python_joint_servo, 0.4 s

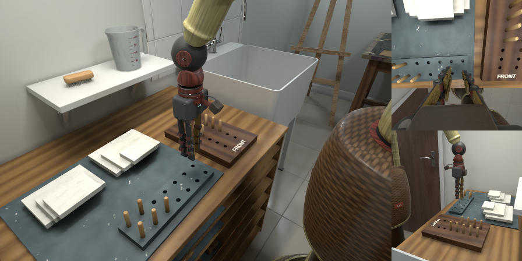R joints -30 18 38 97 -1 26 20, 468 252 865, 0 -1 -100, 20 -98 1, 30. Torso joints 265. Base. Camera 42 613 1310, 62 -55 -56, -67 -75 -1
arm.servo_j([-0.526, 0.322, 0.666, 1.695, -0.021, 0.459, 0.343])
arm.gripper.move(0.030)
torso.move(0.265)
base.move(0.000, 0.000, 0.000)

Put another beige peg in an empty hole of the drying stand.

arm.servo_j([-0.741, 0.372, 0.649, 1.632, -0.003, 0.482, 0.533])
